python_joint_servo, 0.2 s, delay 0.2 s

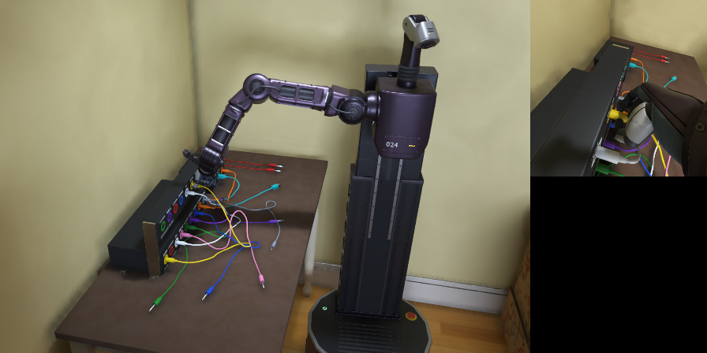R joints 1 104 -62 78 -89 59 10, 121 -684 159, 9 -50 -86, -96 19 -21, 2, tips 10 30 90, 15 51 92, 5 38 53, -8 36 47, -18 35 43. Torso joints 741. Base. Camera 1622 -266 1054, -87 -10 -48, -12 99 1
arm.servo_j([0.012, 1.807, -1.081, 1.353, -1.546, 1.028, 0.171])
arm.gripper.move(0.002)
arm.move_thumb(0.010, 0.030, 0.090)
arm.move_index(0.015, 0.051, 0.092)
arm.move_middle(0.005, 0.038, 0.053)
arm.move_ring(-0.008, 0.036, 0.047)
arm.move_little(-0.018, 0.035, 0.043)
torso.move(0.741)
base.move(0.000, 0.000, 0.000)

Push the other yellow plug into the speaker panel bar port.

arm.servo_j([0.013, 1.833, -1.087, 1.390, -1.541, 1.027, 0.187])
arm.gripper.move(0.016)
arm.move_thumb(0.013, 0.020, 0.090)
arm.move_index(0.014, 0.060, 0.091)
arm.move_middle(0.005, 0.036, 0.059)
arm.move_ring(-0.008, 0.033, 0.051)
arm.move_little(-0.018, 0.033, 0.046)
